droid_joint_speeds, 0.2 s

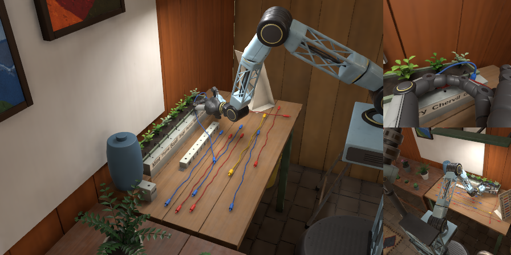R joints -13 57 -15 110 28 -61 95, 905 -102 906, 90 -39 -19, -40 -92 0, 0, tips 0 -13 158, 30 119 162, 0 7 160, -30 119 162. Torso joints 509. Base. Camera 168 1403 1750, 40 -76 -51, -90 -44 -3

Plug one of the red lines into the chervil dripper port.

[-0.02, 0.04, -0.03, -0.02, 0.01, -0.01, 0.03, 1.00, 0.000, 0.007, -0.002, 0.000, -0.017, 0.014, 0.000, 0.000, 0.000, 0.000, -0.013, 0.006, -0.001, 0.000, 0.000, 0.00]
